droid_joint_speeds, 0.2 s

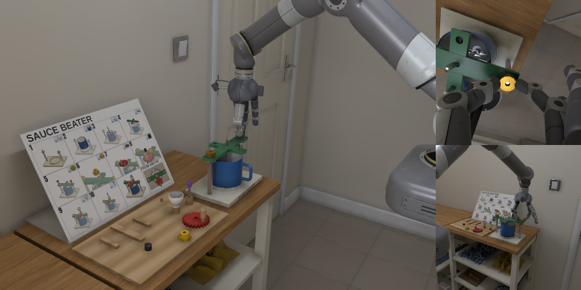R joints -6 44 -21 80 -1 68 31, 697 -84 172, 0 0 -100, 37 -93 0, 23, tips 0 -25 175, 30 98 175, 0 21 178, -30 100 174. Torso joints 847. Camera -42 1059 669, 54 -75 -38, -80 -60 3

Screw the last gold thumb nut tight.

[-0.42, 0.12, -0.67, 0.04, 0.54, 0.10, 1.67, 0.95, 0.000, 0.000, 0.000, 0.000, 0.000, 0.000, 0.000, 0.000, 0.000, 0.000, -0.005, 0.001, 0.002]
